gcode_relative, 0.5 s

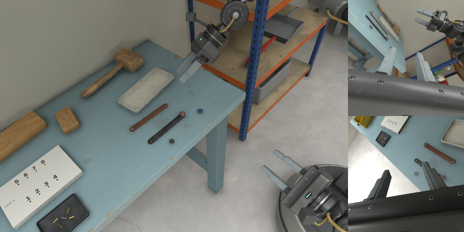R 495 -510 244, 77 -16 -62, -45 -83 -33, 65. L 472 -178 152, 4 -100 3, -71 -1 70, 40. Camera 813 -11 751, -31 -57 -76, -81 58 -11

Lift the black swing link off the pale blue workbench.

T1 G91 G1 X1.9 Y-22.6 Z-41.0 A1.8 B12.6 C-15.9 S65.4
T2 G91 G1 X-10.4 Y-59.6 Z-19.4 A-1.1 B15.7 C1.6 S39.5
